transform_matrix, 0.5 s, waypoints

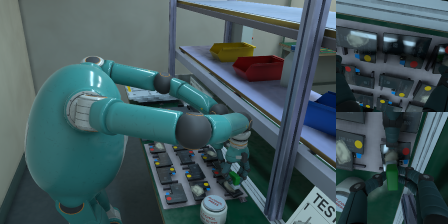R 509 -281 59, 1 -1 -100, 98 20 1, 15, tips 0 -16 144, 12 16 145, -12 16 145. L 490 -120 35, 0 10 -100, 10 -99 -9, 126, tips 0 101 126, 12 -102 129, -12 -102 129. Base. Camera 60 -1057 709, 22 89 -40, 97 -24 1
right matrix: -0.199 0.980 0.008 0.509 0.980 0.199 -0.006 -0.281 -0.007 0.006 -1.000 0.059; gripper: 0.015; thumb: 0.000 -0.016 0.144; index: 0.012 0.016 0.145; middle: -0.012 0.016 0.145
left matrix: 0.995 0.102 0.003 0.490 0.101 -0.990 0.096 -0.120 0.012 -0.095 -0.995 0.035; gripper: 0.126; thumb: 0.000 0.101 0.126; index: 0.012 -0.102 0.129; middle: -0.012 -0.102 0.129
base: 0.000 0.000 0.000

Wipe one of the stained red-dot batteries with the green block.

right matrix: -0.199 0.980 0.007 0.507 0.980 0.199 -0.006 -0.274 -0.007 0.006 -1.000 0.045; gripper: 0.000; thumb: 0.000 0.002 0.136; index: 0.012 0.003 0.140; middle: -0.012 0.002 0.140
left matrix: 0.995 0.103 0.004 0.489 0.102 -0.990 0.094 -0.124 0.014 -0.093 -0.996 0.025; thumb: 0.000 0.102 0.125; index: 0.012 -0.103 0.128; middle: -0.012 -0.103 0.128
